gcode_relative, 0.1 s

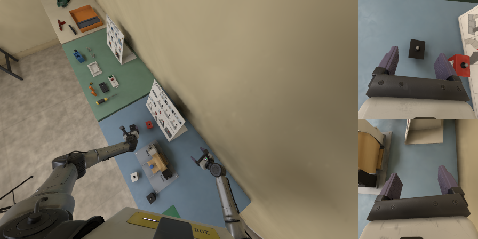R 323 -98 960, 48 66 -58, 81 -59 0, 80. L 419 428 899, 67 45 -59, 55 -83 0, 80. Base. Head 10 68. Camera 216 10 1803, 37 7 -93, 17 -98 0

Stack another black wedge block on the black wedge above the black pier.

T2 G91 G1 X1.4 Y0.7 Z-2.1 A0.3 B-0.1 C0.0 S79.6
